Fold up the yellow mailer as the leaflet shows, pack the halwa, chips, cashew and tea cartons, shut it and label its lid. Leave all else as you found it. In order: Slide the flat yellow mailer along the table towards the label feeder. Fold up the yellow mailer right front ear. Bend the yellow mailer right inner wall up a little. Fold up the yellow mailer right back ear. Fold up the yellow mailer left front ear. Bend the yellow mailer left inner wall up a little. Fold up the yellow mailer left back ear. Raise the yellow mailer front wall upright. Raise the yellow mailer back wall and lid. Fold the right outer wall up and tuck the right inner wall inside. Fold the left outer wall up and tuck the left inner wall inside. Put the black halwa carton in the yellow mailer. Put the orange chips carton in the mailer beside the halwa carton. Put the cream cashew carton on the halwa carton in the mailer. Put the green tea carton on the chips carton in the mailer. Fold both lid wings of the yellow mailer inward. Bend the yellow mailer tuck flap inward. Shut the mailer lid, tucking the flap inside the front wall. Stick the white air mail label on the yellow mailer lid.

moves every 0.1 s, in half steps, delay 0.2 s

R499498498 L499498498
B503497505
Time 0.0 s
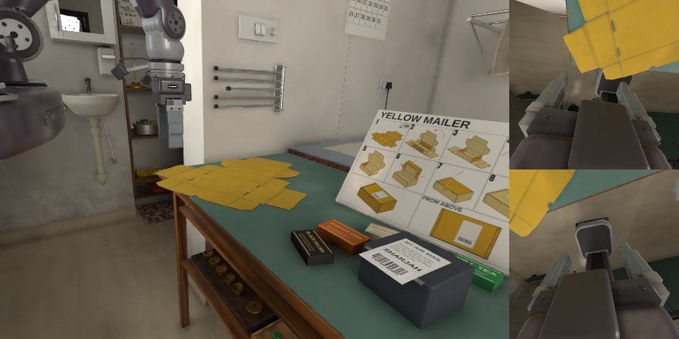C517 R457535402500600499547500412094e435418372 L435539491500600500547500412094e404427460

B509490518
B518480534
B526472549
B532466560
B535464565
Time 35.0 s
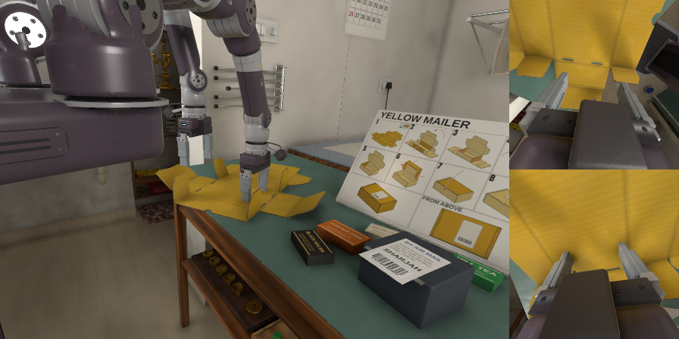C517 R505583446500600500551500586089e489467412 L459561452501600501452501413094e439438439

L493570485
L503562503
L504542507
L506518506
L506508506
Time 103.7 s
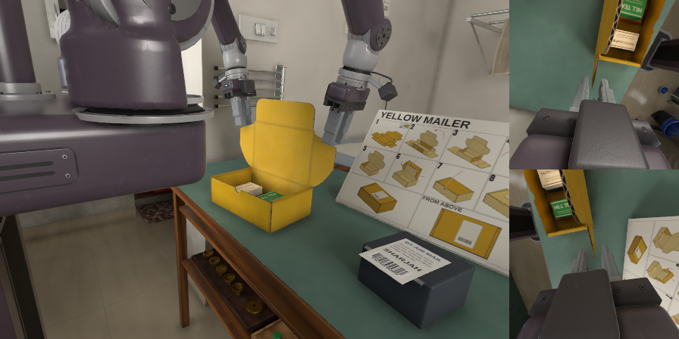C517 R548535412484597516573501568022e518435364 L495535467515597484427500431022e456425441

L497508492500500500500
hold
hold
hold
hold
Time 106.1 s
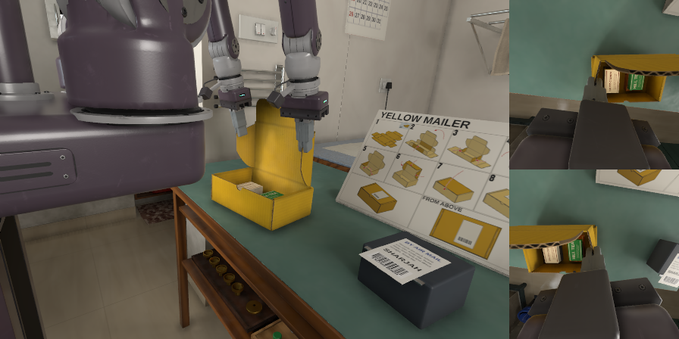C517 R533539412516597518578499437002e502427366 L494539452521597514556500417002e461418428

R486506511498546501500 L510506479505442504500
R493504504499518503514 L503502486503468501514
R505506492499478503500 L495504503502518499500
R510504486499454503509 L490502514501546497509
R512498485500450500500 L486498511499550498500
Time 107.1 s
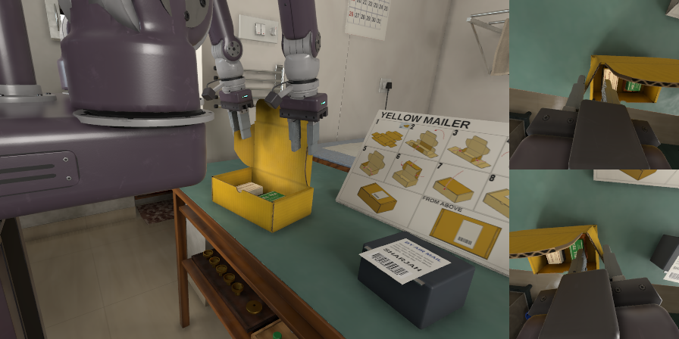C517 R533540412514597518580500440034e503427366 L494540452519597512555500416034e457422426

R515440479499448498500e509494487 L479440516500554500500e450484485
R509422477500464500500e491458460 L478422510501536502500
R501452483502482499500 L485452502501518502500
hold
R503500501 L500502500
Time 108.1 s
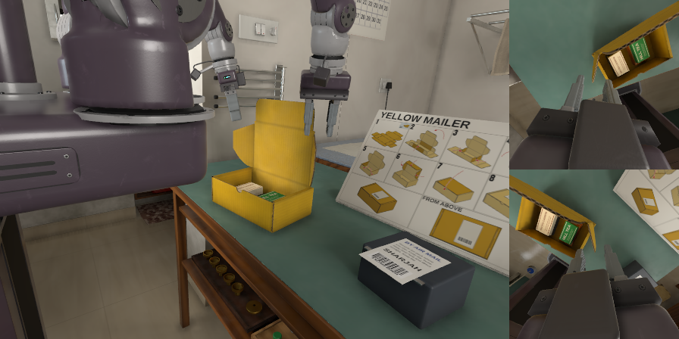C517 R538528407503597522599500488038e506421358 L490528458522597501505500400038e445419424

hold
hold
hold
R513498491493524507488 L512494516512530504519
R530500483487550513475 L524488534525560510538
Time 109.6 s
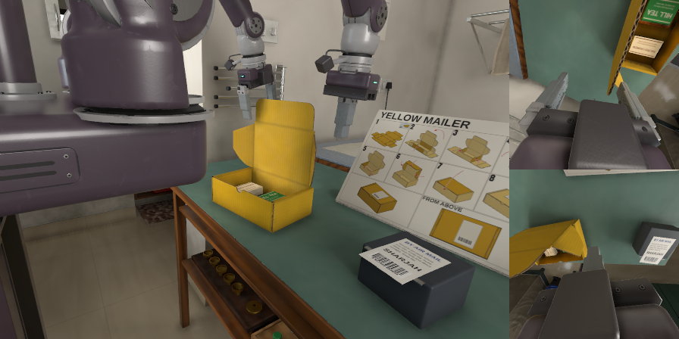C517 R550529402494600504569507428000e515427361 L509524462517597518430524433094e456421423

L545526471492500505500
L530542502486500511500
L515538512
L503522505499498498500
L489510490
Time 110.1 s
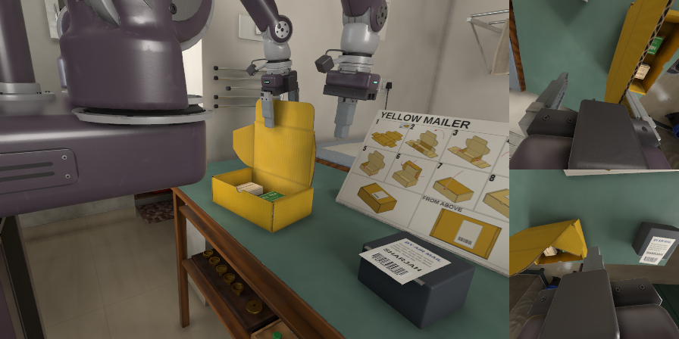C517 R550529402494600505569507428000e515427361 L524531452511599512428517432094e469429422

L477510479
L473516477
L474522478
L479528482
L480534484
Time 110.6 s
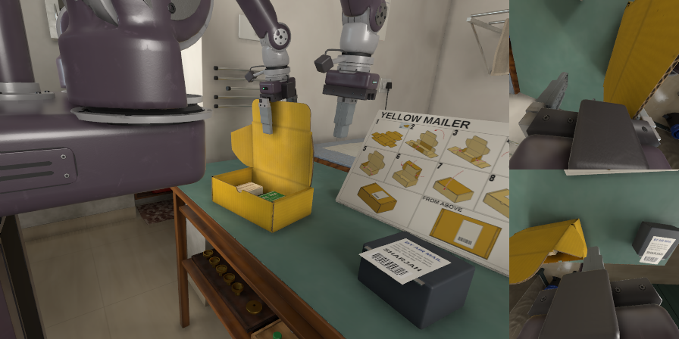C517 R549528402495600505570507428000e515427361 L520533448513598512429518432094e467428421

L475536480
L471542473
R500498500 L477554479505500497500
L486558490507500493500
L493554497509498492500
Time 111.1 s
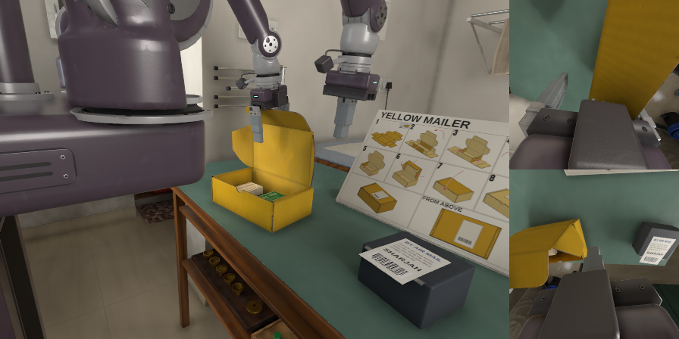C517 R550529402494600505570507428000e515427361 L514540442512598512429517432094e467430419

L499544503507498493500
L502528503504500495500
L499504503503500498500
L496450512505500497500
L486402523
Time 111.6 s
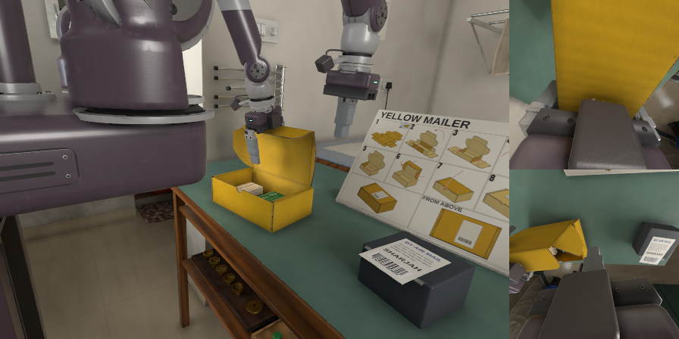C517 R550528402494600505570507428000e515427361 L514551442517597517430524433094e469436419

L465396541497500502500e441436504
Re501504502 L447416558491496508488e445452518
L442446558487478509500
L444470550483454506480
L451486538483432504500
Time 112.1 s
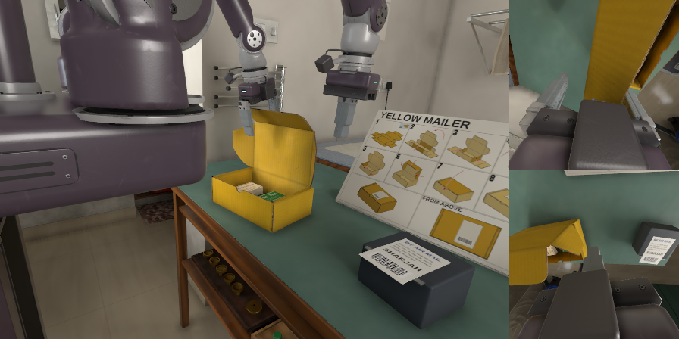C517 R550528402494600505570507428000e515427361 L506530452515598515432521430082e456422421

L457494530485416502479
L461498525484412501500
L460500523484412501480
L462500522484410501500
L463500524486410500480
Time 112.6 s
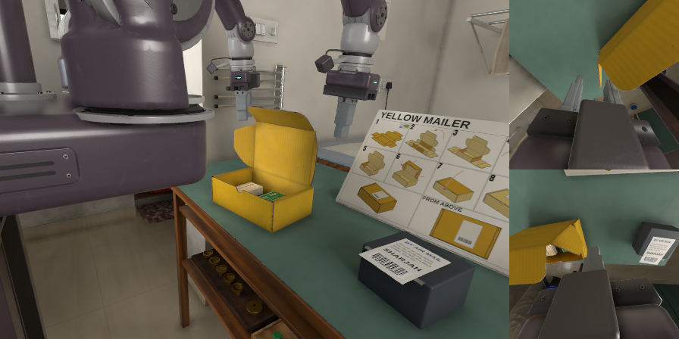C517 R550528402494600505570507428000e514427361 L495528461506600507486508401040e453421426

L463500524486412500500
L467500519486420500500
L480500510491450501500
hold
L499498498500498500500
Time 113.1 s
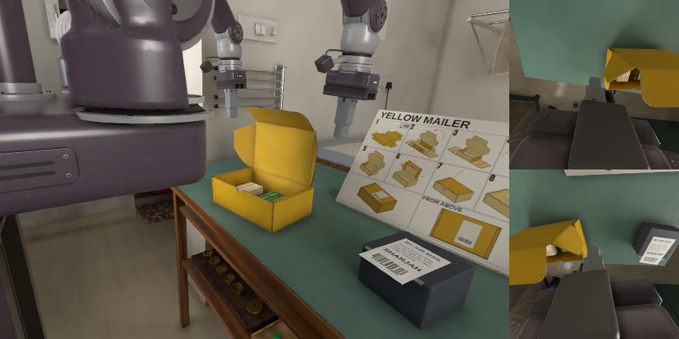C517 R550528402494600505570507428000e514427361 L485528468505600496564494423000e449422432

hold
hold
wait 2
L499500498
R500500500 L500500500
hold
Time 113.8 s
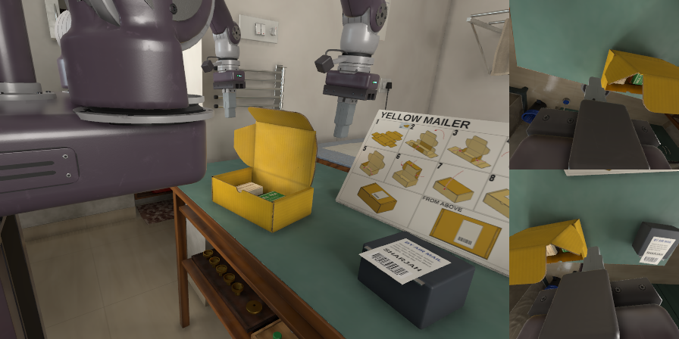C517 R550528402494600505570507428000e514427361 L485528469505600495569493428000e449422433

R499498498
hold
hold
R492536505502502499500 L507534486
R484566515 L517564475
R476552525 L527550471
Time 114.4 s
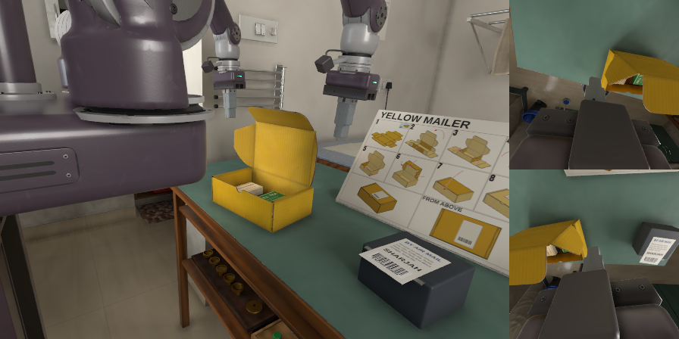C517 R550529402494600505570507428000e515427361 L485529469505600495569493428000e449422433

R468520532 L532520465
R464506530 L528506463
R466506524 L525506465
R469514518 L520514468
R473524513 L514522470
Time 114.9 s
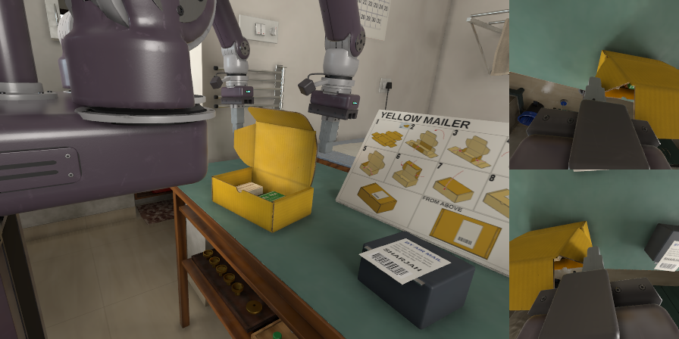C517 R543539409495600505569507428000e514433368 L492539461505600495569493428000e456427433

R472532504 L505530471
R472536494 L493536471
R470536483 L483536470
R468534476 L475536468
R465534470 L470534467
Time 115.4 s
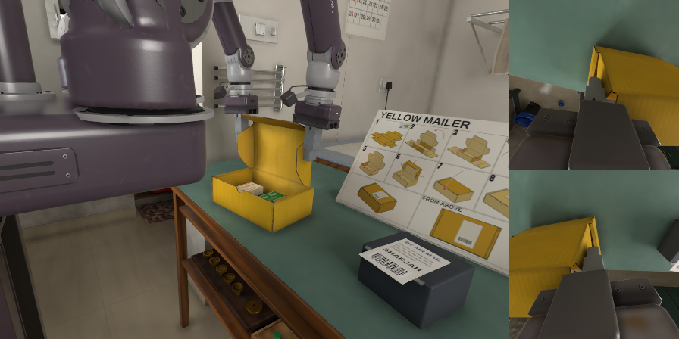C517 R535546412495600505569507428000e511435372 L494546453505600495569493428000e460430431

R465532468 L466532465
R467530467 L466530465
R468532466 L465530468
R473538470 L470536472
R479540475498500501500 L477536479
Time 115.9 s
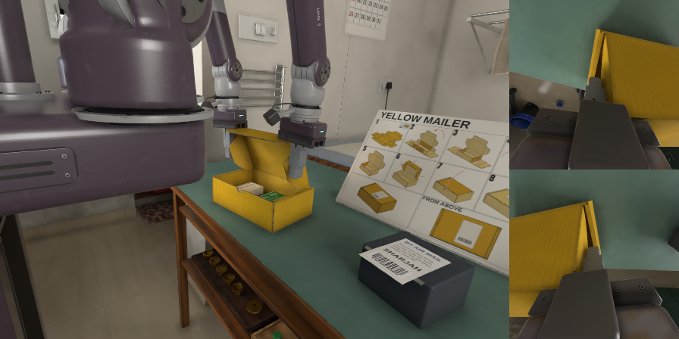C517 R527554404496600506569507428000e510436372 L486554445506600496569493428000e461433430

R485536481 L481534486
R490530485 L485528491
R496516490 L492514495
L496502498
R498500497
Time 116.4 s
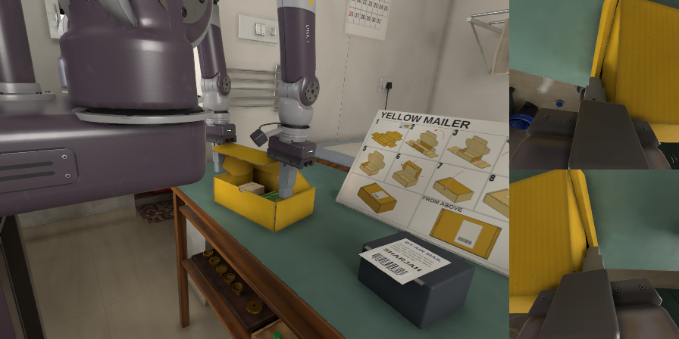C517 R521563398496600506569507428000e510441373 L479563440505600496569493428000e461439430

hold
R499500498 L497496499
R499504498 L488486510
R499510498500498500500 L475472523501504502522
R500514500 L469444537505528504500
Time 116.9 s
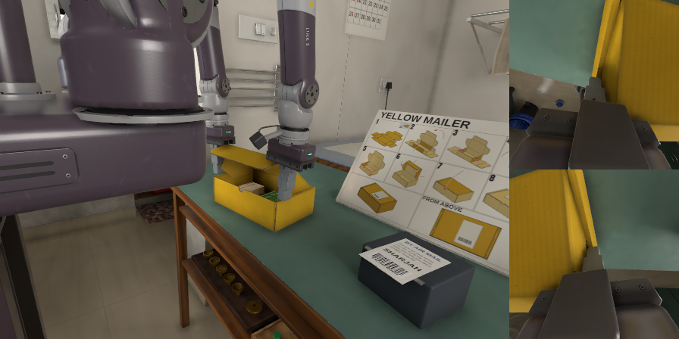C517 R521564397495600505569507428000e510441373 L479563440505600495569493428000e460439430

R500514500 L469420541507554507520
R502516499 L481426526507568507500
L499444506506574506511
L514462489505578504500
L524472478501580502511
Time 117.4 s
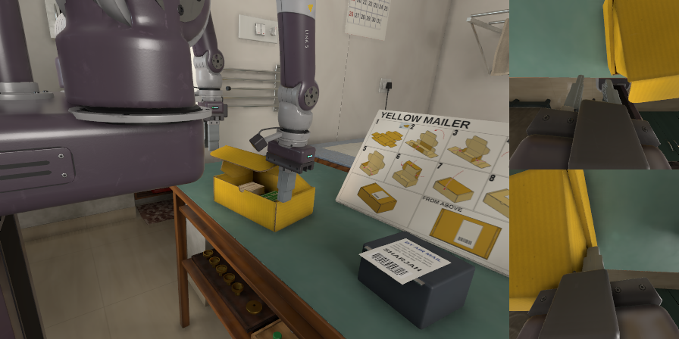C517 R521565397495600506570508429000e510442374 L472547447501600499535499406049e452427429

L529476472498580501500
L531478471500580500512
L530482469500580500500
L533484467500576500506
L547484455498556501500
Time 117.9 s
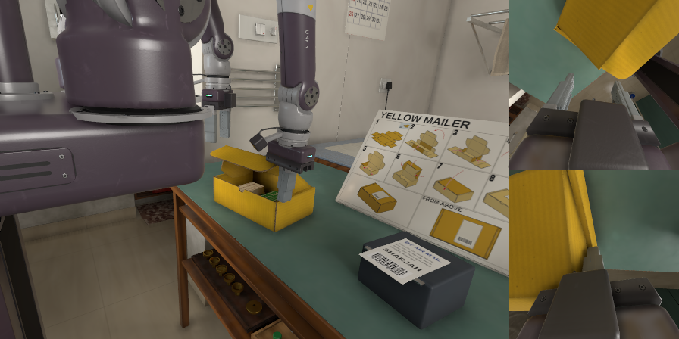C517 R521565397495600506570508429000e510442374 L479540441500600500460500408072e452422422

L560488442498534501504
L573494429
L579502426499504498500
L556520447
L532538472
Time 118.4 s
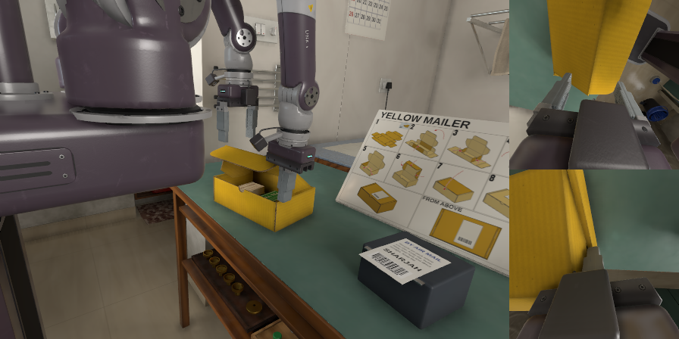C517 R521565397495600506570508429000e510442374 L494537426499600501428500430082e457421414

R500514500 L515548490
L507550500
L509548511
L515540516
L517532520
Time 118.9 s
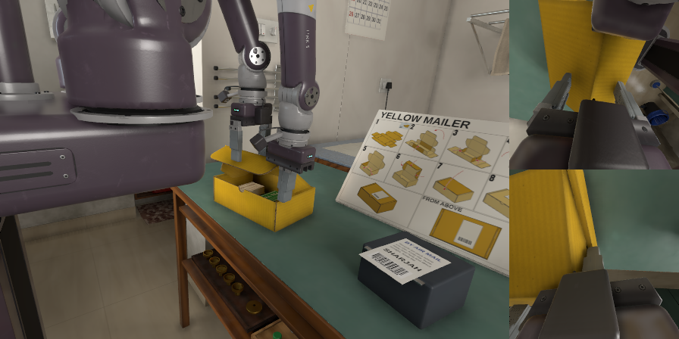C517 R521565397495600506570508429000e510442374 L501548421499600500428500430082e468429412

L520526520
L516522518
L514518515
L511514510
L509512506
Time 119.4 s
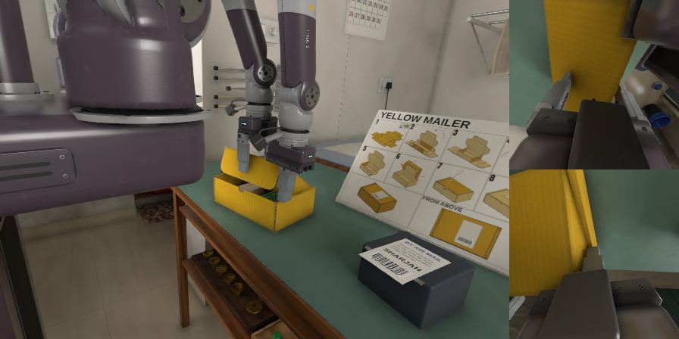C517 R521565397495600506570508429000e510442374 L505556425499600499429499430082e474436416

L503512501
L499514498
L495514496
L492516491
L488516489
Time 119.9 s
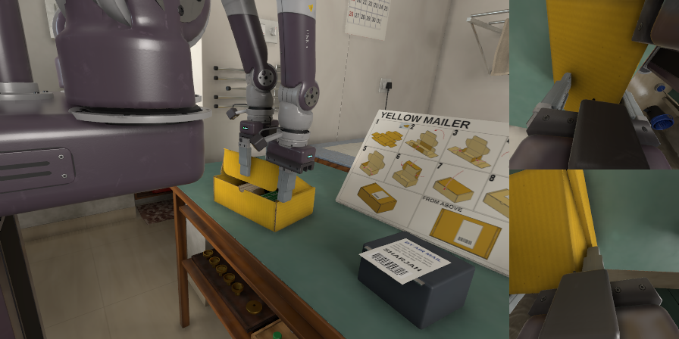C517 R521565397495600506570508429000e510442374 L506558426501600501429501430083e476438417

L486516485
L481520481496500505500
L476522477
L476524477
L481522481
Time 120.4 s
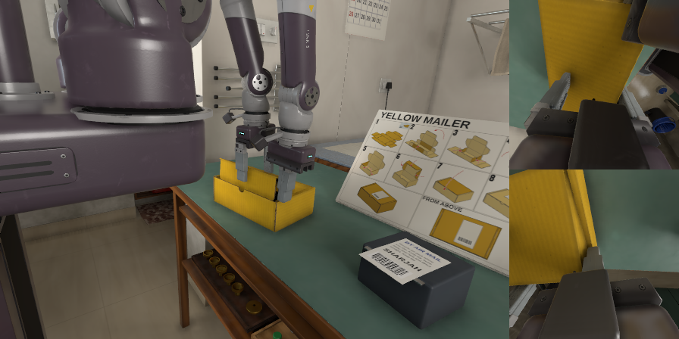C517 R521565397495600505570507429000e510442374 L504561424503600502429503430086e476439416

L489518490
L491516494
L495510496
hold
hold
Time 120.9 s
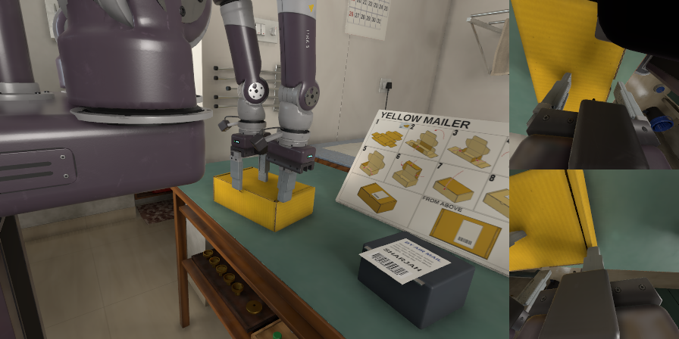C517 R521565397495600506570508429000e510442374 L501565421501600501429501430082e477442415

R500472500496500493500 L496460498
R505436497493500485510 L496422498
R528448492504500481506 L496438498
R555486486518500479500 L495476496
R574504486524500478500
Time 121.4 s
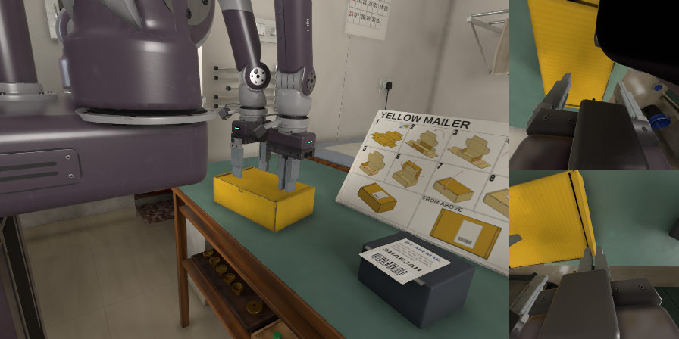C517 R523557397501600504570502429010e507436373 L501556421500600500429500430082e473436414

R572506487524500478500
R559502488519500478500
R545496488513500480506
R535492487511500484500
R533494488509500485500
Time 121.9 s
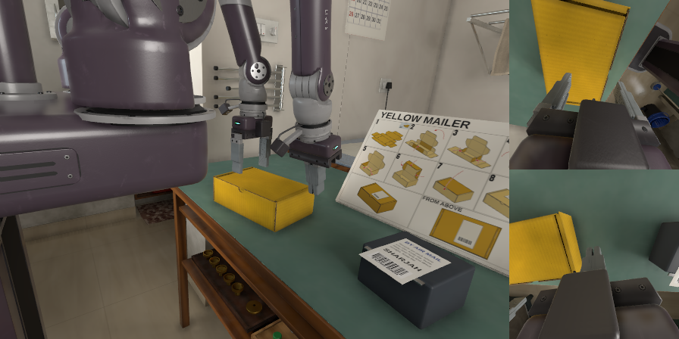C517 R539558394520595522571502429004e512436365 L501554421499600500429499430082e472434414

R534494490509500485500
R534494490509500485500
R530494491510500486500
R526494493510500486500
R555484474512502471503
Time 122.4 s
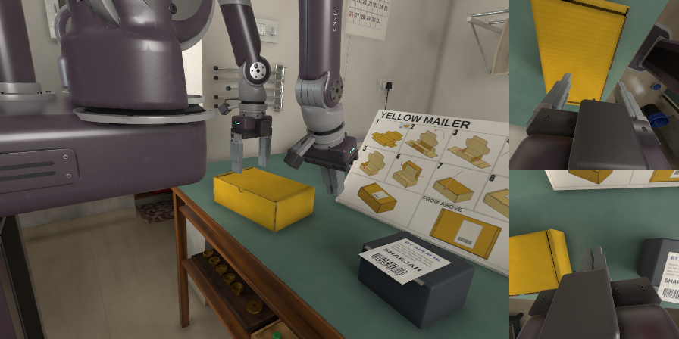C517 R549556392533589531571499429006e515437361 L501554421500600500429500430082e472434414

R606466439515506445500
R636446404510510427503
R643426375504514417500
R614430377494502423503
R563462410481476441500
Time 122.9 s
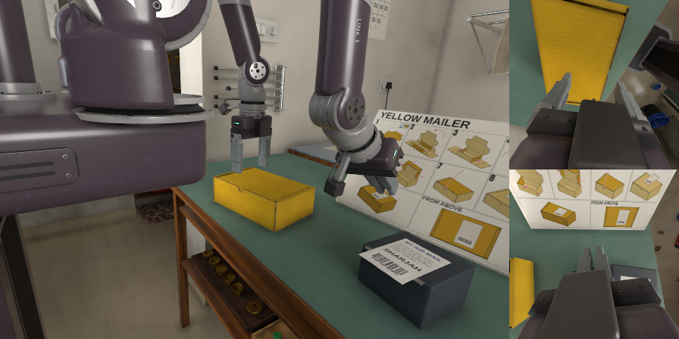C517 R574547377568563538563477426011e522442351 L501554421500600500429500430082e472434414

R521490444474456455500
R499506458472448461500
R482514461475444464505
R471516462477440465500
R461516461480438465503
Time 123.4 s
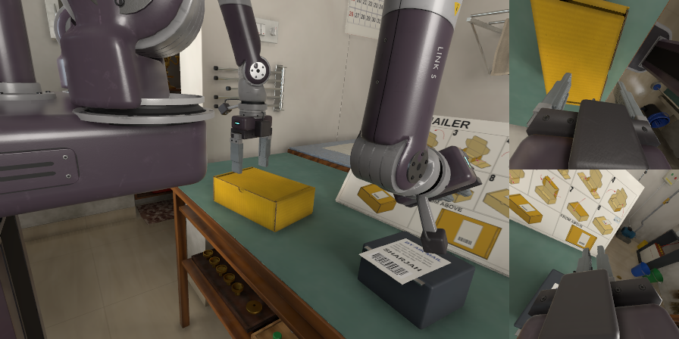C517 R585542357576534555562436454020e533452327 L501554421500600500429500430082e472434414

R451516457485438465500
R444514453489438464500
R435516447492438462500
R427518435496438460505
R427516426497440459500
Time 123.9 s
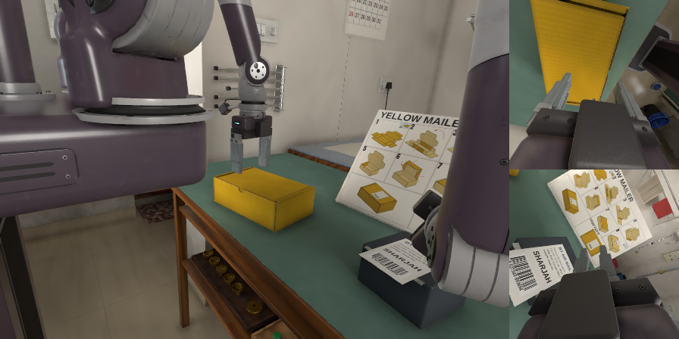C517 R573546345544522587548412498022e535464301 L501554421500600500429500430082e472434414

R429514415501442457503
R435512406505446452500
R452510424507460462500
R476504466504480483500
hold
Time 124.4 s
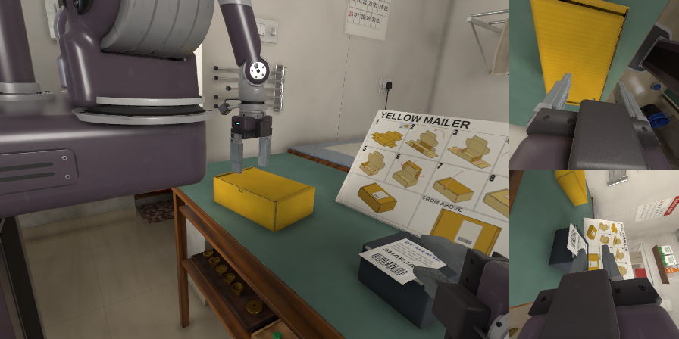C517 R555550323502511599504401511030e532479282 L501554421500600500429500430082e472434414

L497500502
Re453536537 Le503500501
hold
hold
hold
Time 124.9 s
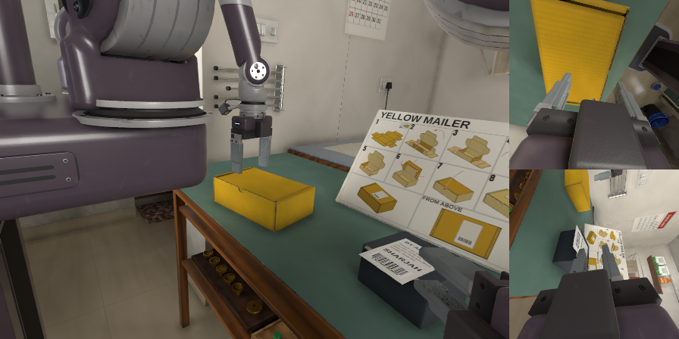C517 R553551321497510599500401510030e528485283 L501555421499600500429499430082e472434414

hold
hold
hold
R497498502501500497500 L497500502
R498498504
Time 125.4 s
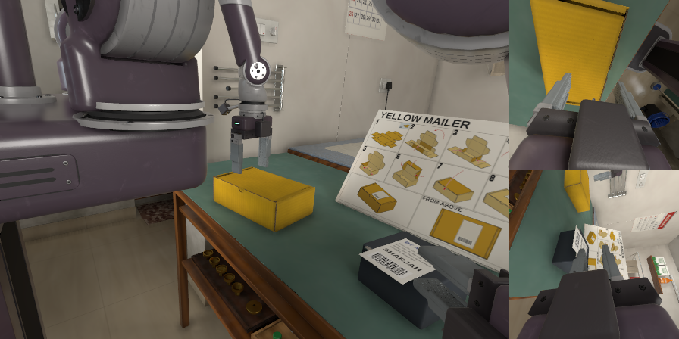C517 R553550321497510599500401510030e525486285 L501555421499600500429500430082e472434414

L497498502
hold
R497498499
R497504499 Le511496502
R498536501498500501500
R500566507498500501497 L498500501
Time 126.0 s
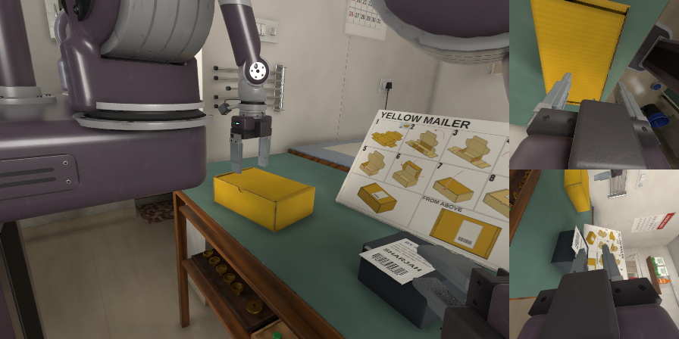C517 R553550321497510599499401510030e525486285 L501555421500600500429500430082e472434414

R498562523
R496542538498500501497
R496520553
R494508558499502498476
R496500538
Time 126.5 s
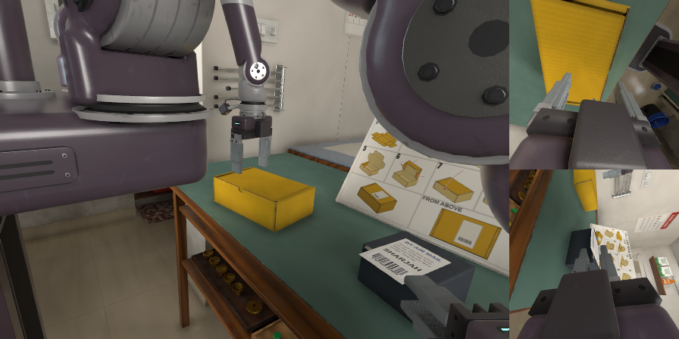C517 R553563325496510599500401510024e527497287 L501555421499600500429500430082e473433414

hold
hold
R499496503
R498484501
R497466499
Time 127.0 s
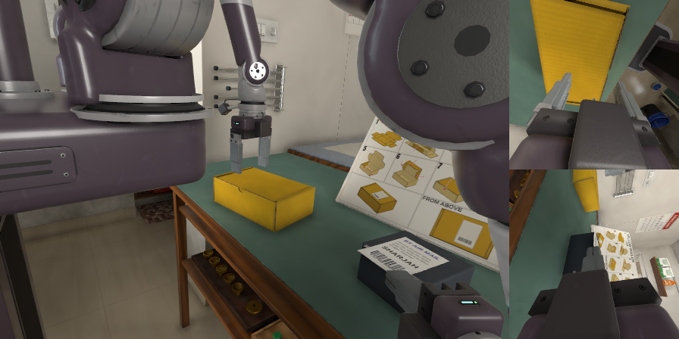C517 R553564333497510599500401510000e528496291 L501555421500600500429500430082e473433414

R494436499
R494416499
R496440500
R497476499
hold
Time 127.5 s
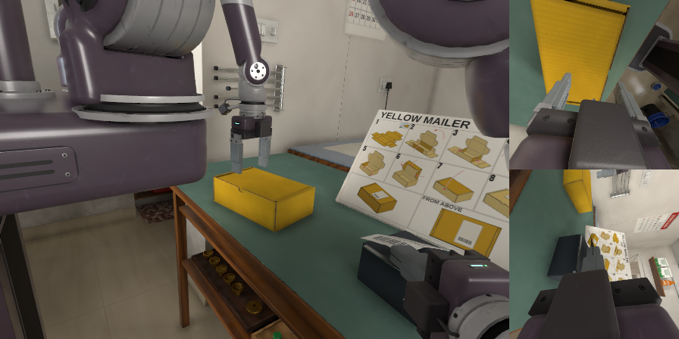C517 R552552333497511599500401511000e527484291 L501555421499600500429500430082e473433414

hold
R473498543500494500500 L529472515502500499476
R447496588497490499500 L560446531502500496460
R439496605497488499500 L573436536504498495466
R438496604500488500500 L566442533
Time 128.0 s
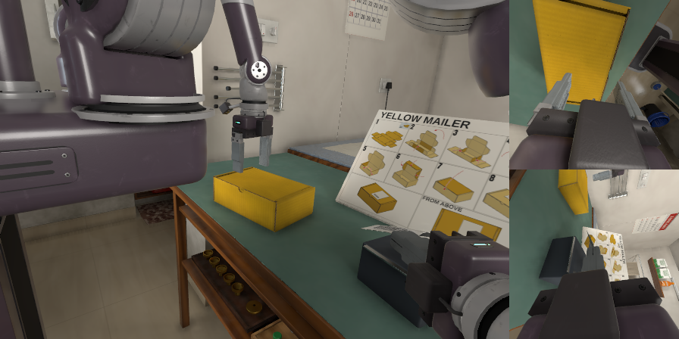C517 R550549337495511599500401511000e527481293 L504552422500600500429500430068e473432414

R439498601500488500500 L541462519
R439498598497488499500 L512486504501500497500
R438496599497488499500e509482573 Le497500499
R439496601500488500500e515486579 Le497502499
R440496603500490500500e504490585 Le500504500
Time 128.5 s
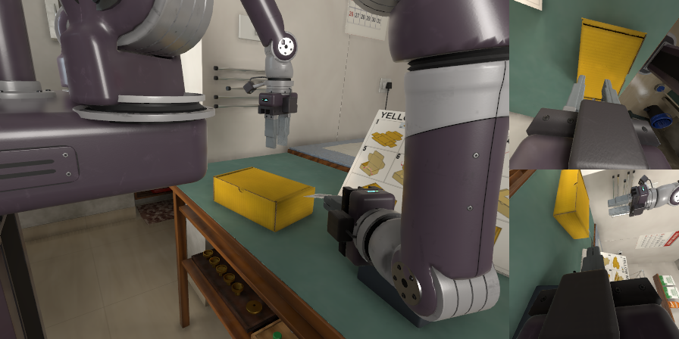C517 R535549365484513598498401513000e527475311 L518541428502600502429503429034e473429415

R439496601500490500500 L498500501500500500500
R437496602499488498500
R439496601499488498500
R439496601500490500500
R443496593500490500500
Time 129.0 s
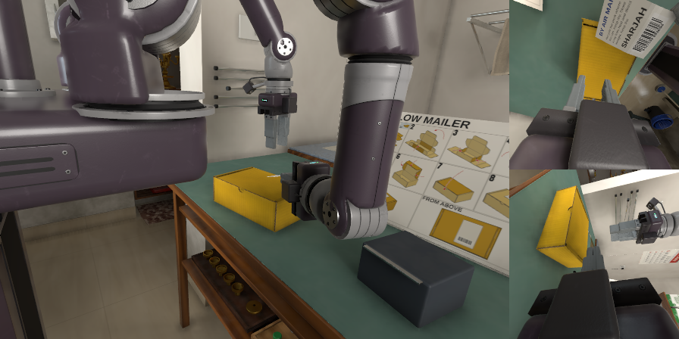C517 R518548393473514595497401513000e527472335 L517541428502600502429503429034e473430415

R464496559
hold
hold
R499498498
hold
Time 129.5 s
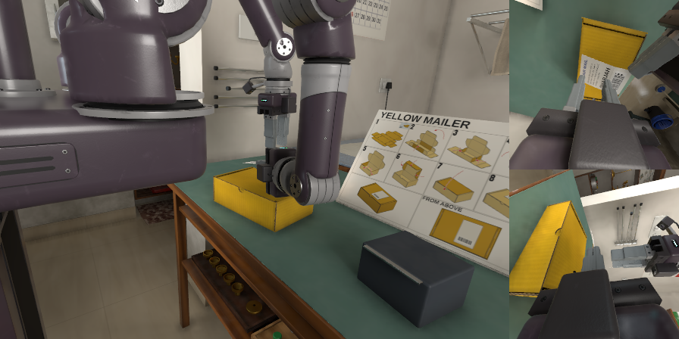C517 R507548411466514593496401514000e520471351 L517541429502600502429503429034e473430415

hold
R501524490500498500500 L498532501500502500500
R501548480502496499500 L498564501
R503548486 L500572500
R501536494 L499564498
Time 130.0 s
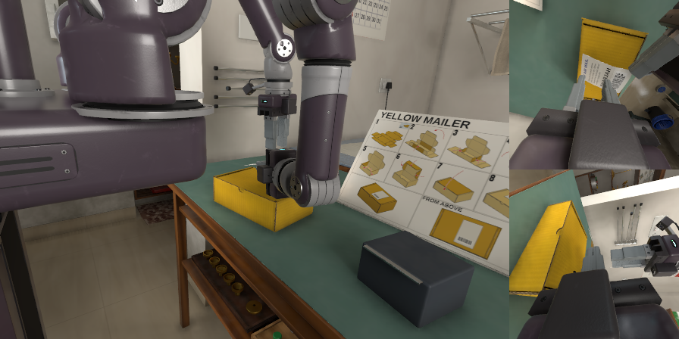C517 R507550410466514593495401514000e520474351 L517544428502600502429503430034e474431415

R499526498 L497552499
R497520499 L496544500
L497538499
R497502499 L497532499
L500524500
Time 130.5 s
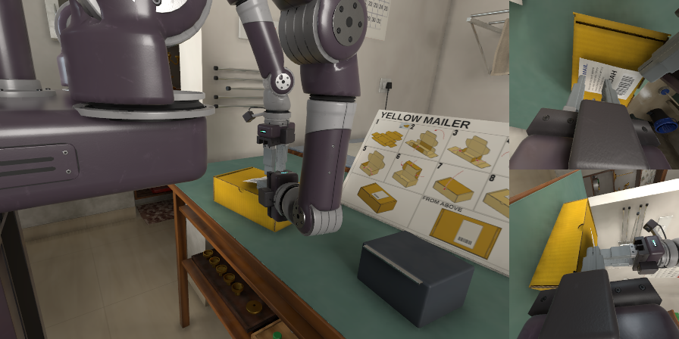C517 R508560409465513593495401512000e523484351 L517561429502600502429503430034e481443418

R499496498500500500510 L498520501
R498496497500498500508 L498516501
hold
R499498498501500502500
R501498494
